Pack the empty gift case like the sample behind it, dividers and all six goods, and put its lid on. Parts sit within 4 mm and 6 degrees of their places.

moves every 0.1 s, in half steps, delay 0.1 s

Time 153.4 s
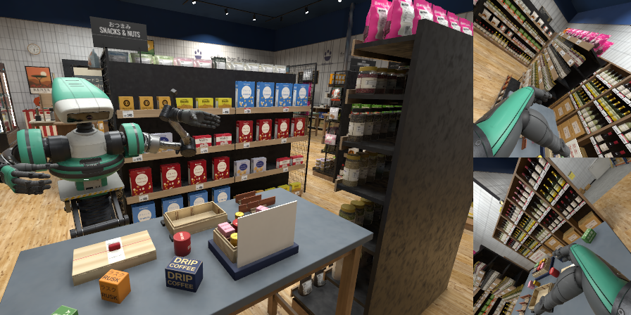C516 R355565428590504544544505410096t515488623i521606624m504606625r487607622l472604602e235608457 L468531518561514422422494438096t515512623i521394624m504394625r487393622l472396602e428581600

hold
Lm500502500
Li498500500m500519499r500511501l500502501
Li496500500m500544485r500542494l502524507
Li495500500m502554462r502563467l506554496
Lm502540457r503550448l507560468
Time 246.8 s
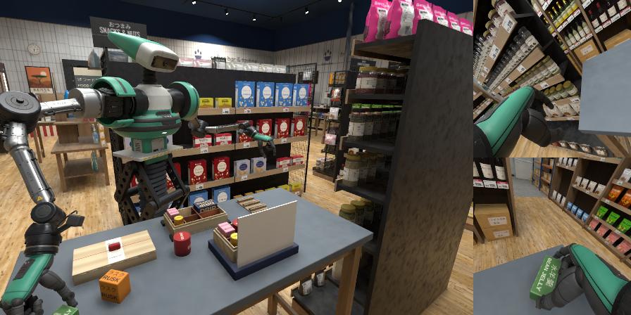C516 R406617345536593490472500404058t515498624i515598625m506544574r490540566l479540559e349518418 L546585577530594484417534545027t515482625i515424626m506457574r490460566l479461559e441559639

Rt500517501i500482502m500500497r500500497l500500497
Rt500524501i501473502
Rt501524501m500500497r500500497
R500500502t501526500i501474500m500500497r500500497l501500498
Rm500500497l501501498
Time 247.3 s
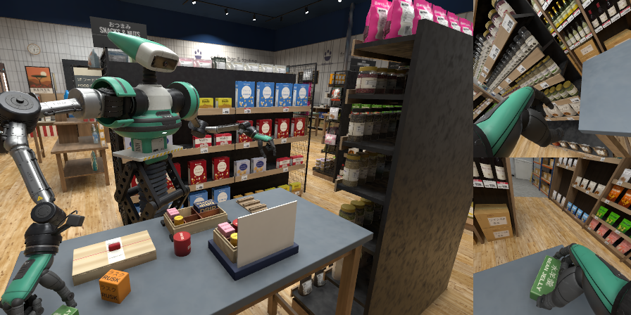C516 R406617345536593490472500404056t515499625i515596626m506544570r490540562l479540556e349518418 L546585577530594484417534545027t515482625i515424626m506457574r490460566l479461559e441559639

Rm500500497r500500497l500501498
R500496500
R500480500i502475501m500500497r500500497l500500498
R500460498
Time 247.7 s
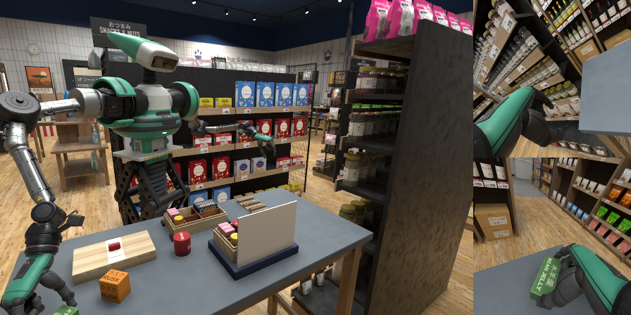C516 R406616345536593490472500404056t515499625i515596625m506544567r491540559l479541554e348517419 L546585577530594484417534545027t515482625i515424626m506457574r490460566l479461559e441559639

R500432498m500500497r499501498l500501498
R499414504498498500500
R508408520498490500500e447488532
R521420539498478500500t501525500m500501499r500501499l500501499e451492533
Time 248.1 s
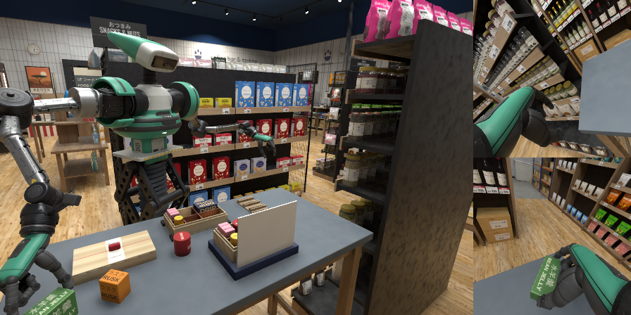C516 R406601347536593490474500403056t515499625i516596625m506544564r490541557l478542552e339514424 L546585577530594484417534545027t515482625i515424626m506457574r490460566l479461559e441559639

R538448565500462500500e458496528
R549478583500452500500e469494523
R555494594500446498500r500502499e478496518
R555496594500444498500
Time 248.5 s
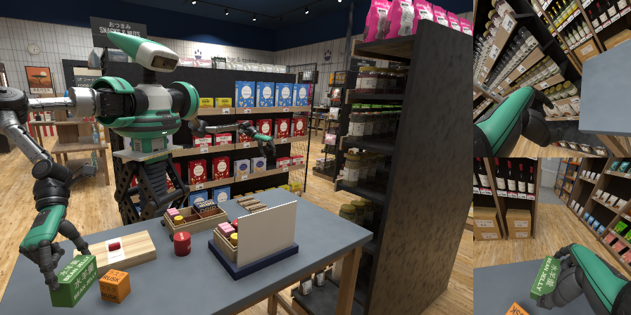C516 R416594363537593502505500400056t515499625i516596625m506545563r490542556l478542551e332513429 L546585577530594484417534545027t515482625i515424626m506457574r490460566l479461559e441559639

R555496594498444500500
R555496594498446500500
R555496596500446498500
R555498596500446498500
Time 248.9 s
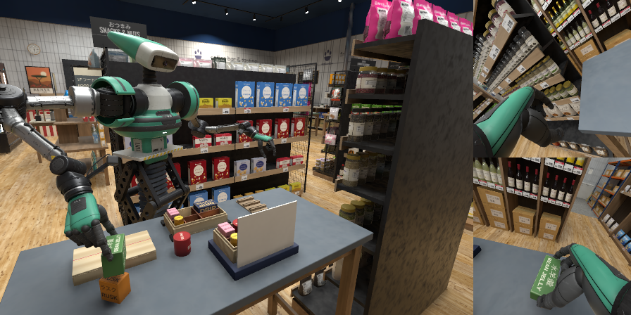C516 R428593385533593517548500412056t515499625i516596625m506545563r490543556l478542551e331511429 L546585577530594484417534545027t515482625i515424626m506457574r490460566l479461559e441559639

R557498595500446500500
R557496595500446500500
R557496595500446500500e526506481
R557496595500446500500
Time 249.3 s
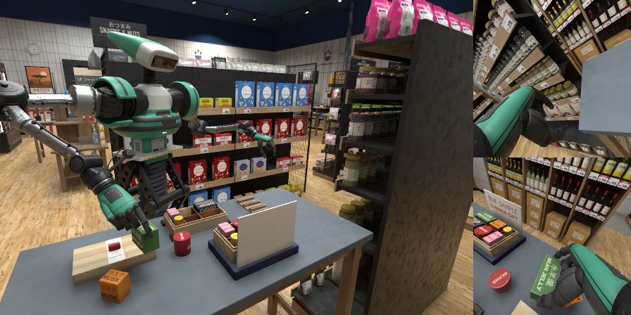C516 R438593402525593528574500433056t515499625i516596625m506545563r490543556l478542551e336510426 L546585577530594484417534545027t515482625i515424626m506457574r490460566l479461559e441559639

R557496595500446500500
R557496595498446500500
R557496595498446500500
R557494595500446500500t502525500
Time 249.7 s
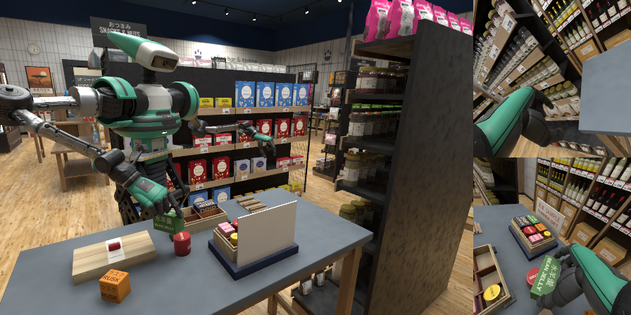C516 R450593422512593535594500466056t515499625i516596625m506545563r490543556l478542551e344513420 L546585577530594484417534545027t515482625i515424626m506457574r490460566l479461559e441559639

R557494595500446500500
R559496597500446500500
R559496597500446500500
R557496597500446500500e592522479
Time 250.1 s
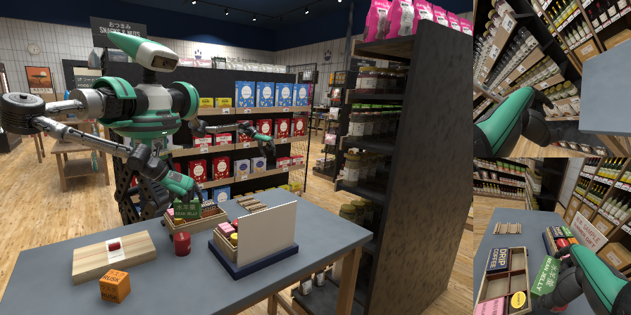C516 R463592445496593537599501510056t515499625i516596625m506545563r490543556l478542551e360519415 L546585577530594484417534545027t515482625i515424626m506457574r490460566l479461559e441559639

R557494595498448498500
R557496595498448498500
R553500592500450500500
R547506583500456500500
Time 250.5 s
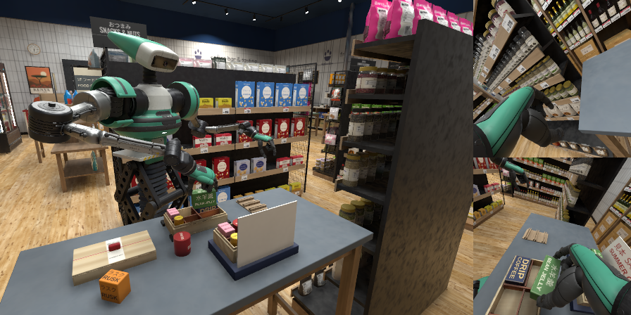C516 R473592462484593534591500542056t515499625i516596625m506545563r490543556l478542551e382524413 L546585577530594484417534545027t515482625i515424626m506457574r490460566l479461559e441559639

R530518553500472500500
R512530523500488500500
R502524502
hold
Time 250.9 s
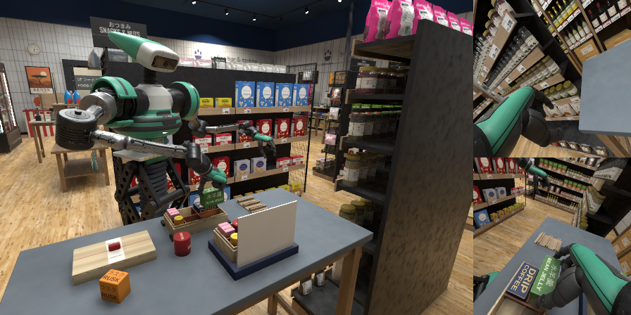C516 R477597469479592532584500554056t515499625i516596625m506545563r490543556l478542551e391528415 L546586577530594484417534545027t515482625i515424626m506457574r490460566l479461559e441559639

R498498498
hold
hold
hold
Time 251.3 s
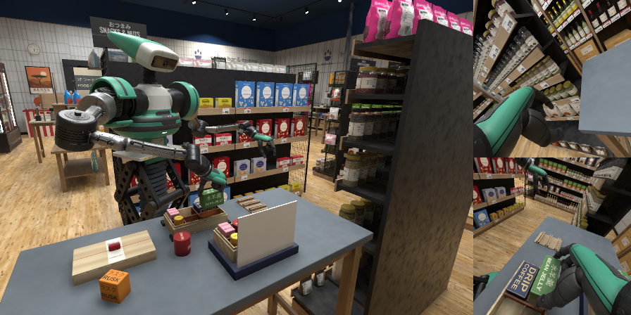C516 R476597469480593532584500554056t515499625i516596625m506545563r490543556l478542551e391528415 L546586577530594484417534545027t515482625i515424626m506457574r490460566l479461559e441559639

hold
R501512496502502502500t503525500i500474501e508498502
R503526494501502504500
R505536495501502504500
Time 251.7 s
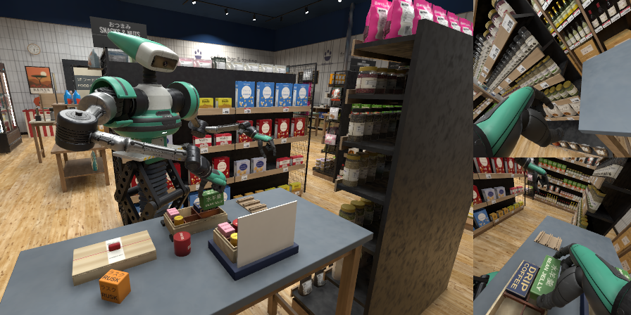C516 R477599468478592533585501553056t516499625i514596625m506545563r490543556l478542551e392528415 L546585577530594484417534545027t515482625i515424626m506457574r490460566l479461559e440559639

R503542496501502504500
R501548496
R500550500t500525500
R500548500
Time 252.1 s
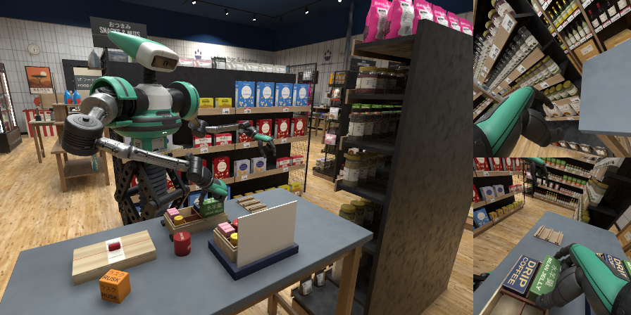C516 R477609468477591533585503552056t517499625i514596625m506545563r490543556l478542551e394533417 L546586577530594484417534545027t515482625i515424626m506457574r490460566l479461559e440559639

R500540500
R500530500
R500522498
Rt499525500i502474501
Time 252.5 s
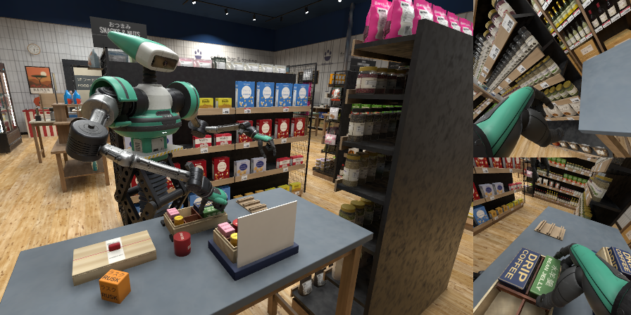C516 R477616468477591534585502552056t516499625i514596625m506545563r490543556l478542551e396537419 L546585577530594484417534545027t515482625i515424626m506457574r490460566l479461559e440559639

R500502500
hold
hold
hold
hold
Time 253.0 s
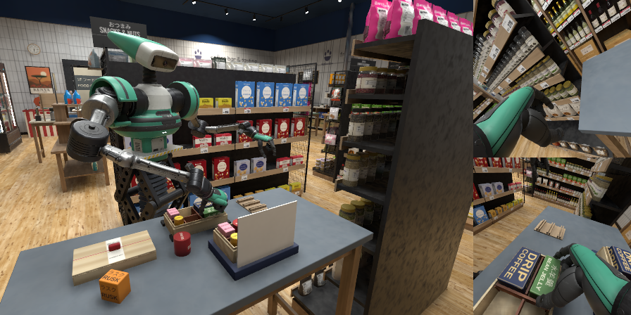C516 R477617468477591533585502552057t517498624i515596625m506545563r490543556l478542551e396537419 L546585577530594484417534545027t515482625i515424626m506457574r490460566l479461559e440559639

hold
R500504500t499513501i501487501
Rt501500500i500499500
Rt500499500i500501500
Rt500499500i500502500
Rt499499500i499502500
Rt500498500i500502500
Rt500497500i500503500
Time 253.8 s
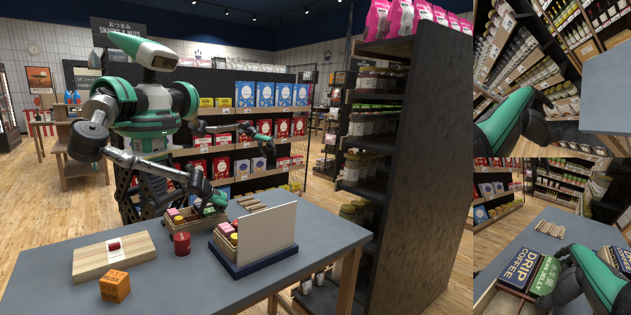C516 R477617468477591533585502552062t517495624i514599625m506545563r490543556l478542551e396537419 L546585577530594484417534545027t515482625i515424626m506457574r490460566l479461559e440559639

Rt499497500i500501500m500499503r500499502l500499501
Rm500500506r500497503l501498504
Ri501500500m500500506r500499505l500499503
R500488500t499500500i500501500m500500506r500499503l501498505
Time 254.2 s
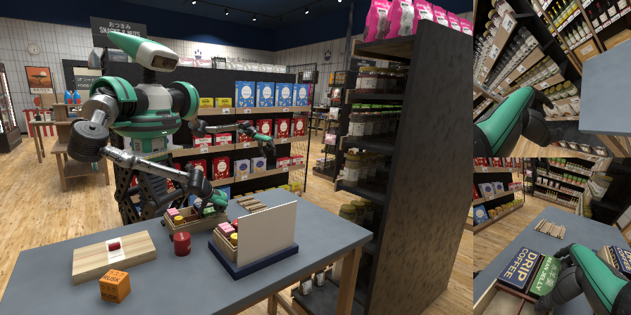C516 R477617468477591533585502552066t516492624i515601625m506544568r490541559l478541554e396537419 L546585577530594484417534545027t515482625i515424626m506457574r490460566l479461559e440559639

R498466500i500501500m500499505r500500502l500500503e496478491
R494442491496498497500t499507500i500493500m500499504r500499506l501499505
R482426476491494492500t499512500i500488500
R466434455483488484500t500512500i500489500
